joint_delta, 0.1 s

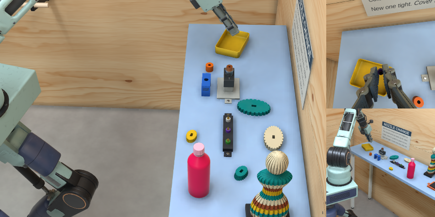R joints -50 52 4 69 -31 35 -130, 539 554 817, 47 21 -85, 41 -91 0, 11. Torso joints 236. Base. Camera 797 -709 1723, -26 67 -69, 95 32 -5

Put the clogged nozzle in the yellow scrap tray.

R433528435505452433590489 B500500500
